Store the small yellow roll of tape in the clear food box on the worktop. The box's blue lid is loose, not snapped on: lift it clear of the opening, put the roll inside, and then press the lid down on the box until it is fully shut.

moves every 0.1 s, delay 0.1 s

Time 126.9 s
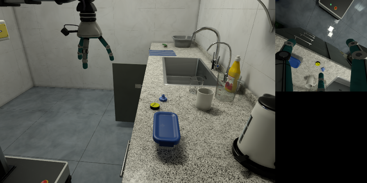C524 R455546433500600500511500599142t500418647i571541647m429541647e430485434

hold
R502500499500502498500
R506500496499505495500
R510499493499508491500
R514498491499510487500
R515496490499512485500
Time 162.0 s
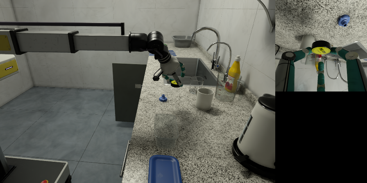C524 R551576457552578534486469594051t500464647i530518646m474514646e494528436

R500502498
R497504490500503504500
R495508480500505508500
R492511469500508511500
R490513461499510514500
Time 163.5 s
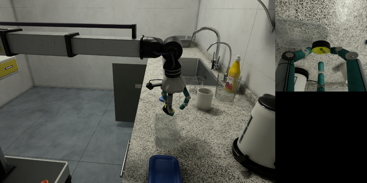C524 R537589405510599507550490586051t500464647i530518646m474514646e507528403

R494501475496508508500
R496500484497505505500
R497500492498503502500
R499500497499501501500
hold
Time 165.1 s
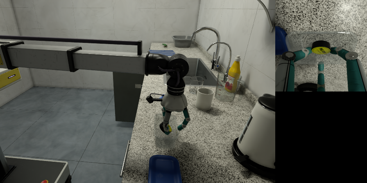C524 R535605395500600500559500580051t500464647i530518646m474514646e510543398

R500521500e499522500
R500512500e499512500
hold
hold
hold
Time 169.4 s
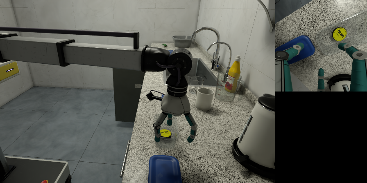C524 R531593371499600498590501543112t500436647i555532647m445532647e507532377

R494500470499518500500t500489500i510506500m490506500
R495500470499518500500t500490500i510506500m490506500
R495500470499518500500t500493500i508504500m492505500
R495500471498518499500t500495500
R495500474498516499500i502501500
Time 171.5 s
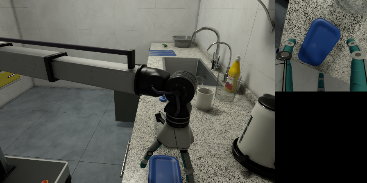C524 R527603345499600495599501490142t500418647i571541647m429541647e504542357

hold
hold
hold
hold
R500502500
R500507500e500507500
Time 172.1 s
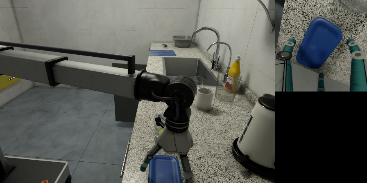C524 R527605345499600495599501490142t500418647i571541647m429541647e504543357

R500514500e500514500
R500517500e500517500
R500514500e500514500
hold
hold
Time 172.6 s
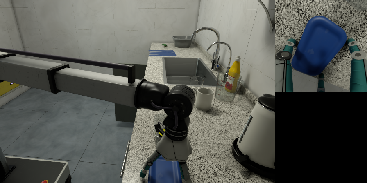C524 R527611345499600495599501490142t500418647i571541647m429541647e504550357

hold
R500500500
hold
Rt500502500i498499500m502499500
Rt500506500i495497500m505497500
Rt500509500i492496500m507495500
Rt500510499i491495499m509495499
Rt500509499i491495499m509495499
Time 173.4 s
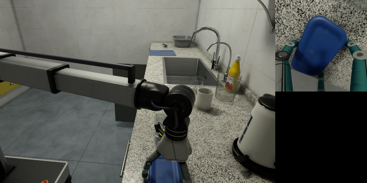C524 R527611345499600495599501490130t500427647i563537647m437536647e504549357

Rt500507499i492495499m509495499
Rt500498501i497498501m502499501
Rt500501503i493495503m506496503
Ri493496503
Rt500508501i490495502m509495501
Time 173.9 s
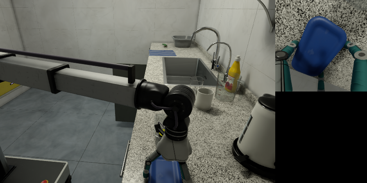C524 R527611345499600495599501490126t500427648i561535647m440534647e504549357

Ri491495501
hold
Rm508495501
R500499500t500506501i491494501
R500495500e499495500
R500487500e500487500
R500478500e500481500
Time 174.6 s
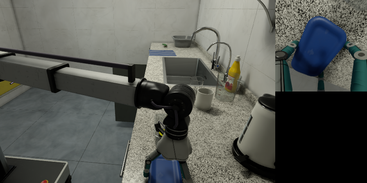C524 R527609345499600495599501490125t500428647i560535646m440534647e504547357

R500472500e500477500
R500470500e500477500
R500471500e500478500
R500473500i492494502m508494502e499478500
R500478500e499478499
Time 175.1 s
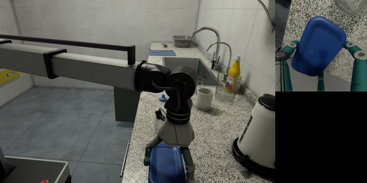C524 R527596345498600495599501490125t500428647i560535646m440534647e504534357

R500487500e499487499
hold
hold
hold
Ri493493501
R500500501
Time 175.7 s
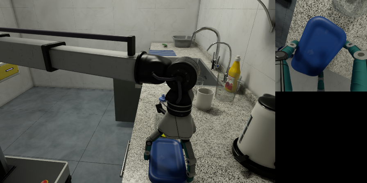C524 R527593345499600495599501490125t500427647i560534647m440534647e504531357

R501500509
R503500520501500501500
R506500534502501502500m507494501
R509500543502501503500
R509499548502500503500
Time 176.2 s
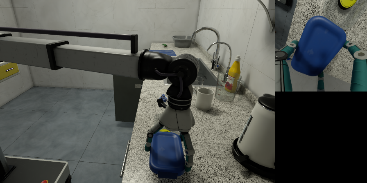C524 R529593358496600497599504489125t500427647i561533647m440533647e507531368

R509499549502500503500
R509500549502500503500
R509500549502500504500
R509499544502500503500
R507499538502501502500
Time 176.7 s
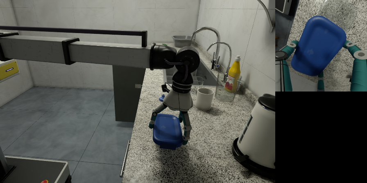C524 R533592384490599500599510489125t500427647i561533647m440533647e515531389

R505499530502501502500
R504500521501500502500
R503500512
Rm506494501
hold
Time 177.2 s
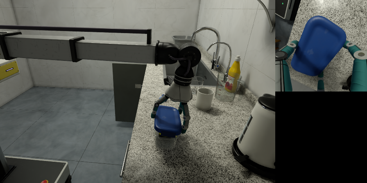C524 R535592394488599501599513489125t500427647i561533647m440533647e518531397

hold
hold
R500503500e500503500
R500509500e500509500
R500512500e500512500
R500509500e500509500
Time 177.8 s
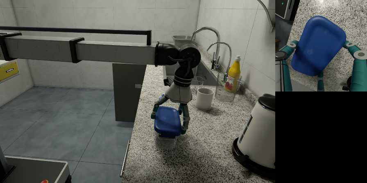C524 R535595394488599502599513489125t500427647i561533647m440533647e518534397

hold
hold
hold
R500500502
R500500504
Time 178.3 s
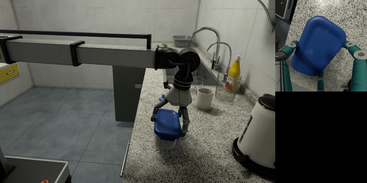C524 R535596394488599502599513489125t500427647i561533647m440533647e518535397

R500500505
R501500504
hold
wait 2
R500501500
R500504500
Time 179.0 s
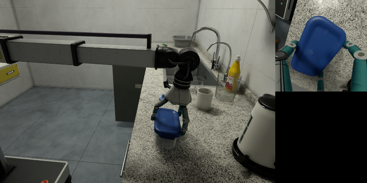C524 R535596396488599502599513489125t500427647i560533647m439533647e518535399

R500506500
hold
hold
hold
R497500500500500500500
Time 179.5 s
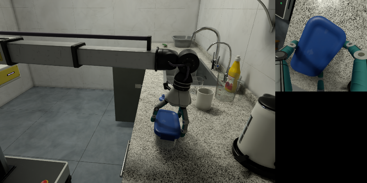C524 R535598396488599501599513489125t500427647i560533647m439533647e518537399

R495500500
R495500501
R496500501500500499500
R497501500500500497500
R497501500500500494500
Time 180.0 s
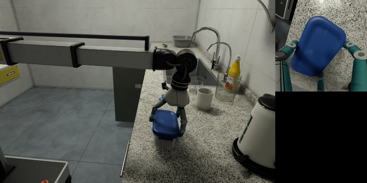C524 R533598396489599500599511489125t500427647i560533647m439533647e515537400

R498501500500500492500
R498501500499500492500t500506501i495496501m505496501
Rt500502500i498499500m502499500
Rt500499500i501500500m499500500
R500500500501500499500
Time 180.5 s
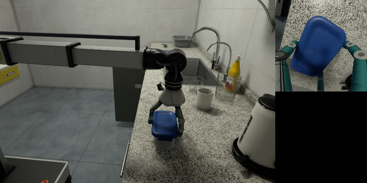C524 R533598396499600499599501489126t500426646i561534646m439533646e508537400

Rt500499500i501500500m499500500
Rt500499500i501500500m499500500
Rt500497500i503501500m497501500
Rt500495500i506504500m494504500
Ri506505500m494505500
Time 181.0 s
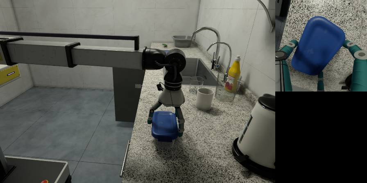C524 R533598396500600500599500489133t500423646i564535646m436534646e508537400

Rt500499500m497504500
hold
hold
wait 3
R500495500e501495501
R500488500e501488501
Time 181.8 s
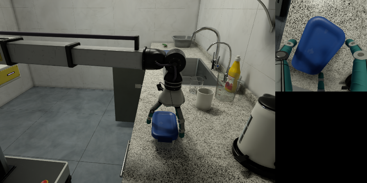C524 R533598396500600500599500489142t500420646i569539646m432539646e508536400

R500484500e501484500
R500486500e501486500
hold
hold
hold
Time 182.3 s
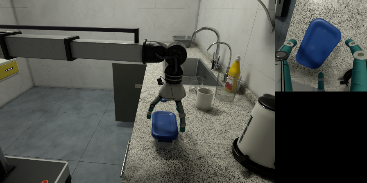C524 R533592396500600500599500489142t500420646i569539646m432539646e508531400

hold
Rt500502500i499500500m501500500
R497500500t500505500i496498500m504498500
R494500500t500508500i493496500m507496500
R493500500t500510500i491495500m509495500
R495500500t500510500i491495500m509495500
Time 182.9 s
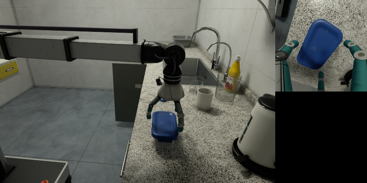C524 R531593396500600500599500489126t500429646i562535647m439535647e506531400

R497500500t500507500i491495500m509495500
Rt500506500i490495500m510495500
Rt500505500i490494500m510494500
Rt500506500i490494500m510494500
Rt500507500i490494500m510494500
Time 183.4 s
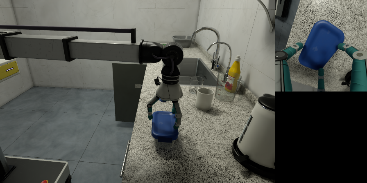C524 R530593396500600500599500489097t500440646i548527646m453527646e505531400

Rt500508500i490494500m510494500
Rt500508500i490494500m510494500
Rt500508500i490494500m509495500
Rt500508500i496498500m504498500
Rt500509500i496498500m504498500
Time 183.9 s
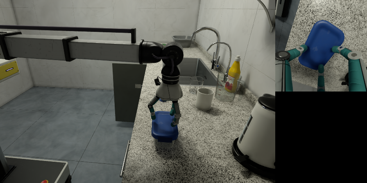C524 R530593396500600500599500489069t500452646i534520647m466520647e505531400

Rt500510500
Rt500501500i496498499m504498499
Rt500504499i491495498m508495498
Rt500502500i499500500m500500501
Rt500501500i500500501m500500501
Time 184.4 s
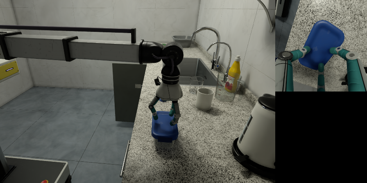C524 R530593396500600500599500489054t500460646i528516645m472516646e505531400

Rt500505500i498499500m502499500
R500501500t500502500i503501500m498501500
R500502500i503501500
R500503500
R500504500
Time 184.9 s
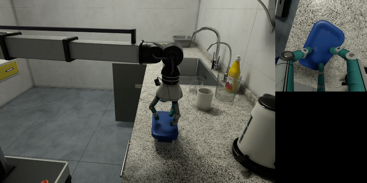C524 R530593396500600500599500489057t500463646i531518646m469518647e505532400

R500504500
R500505500
R500505500
R500505500
R500504500
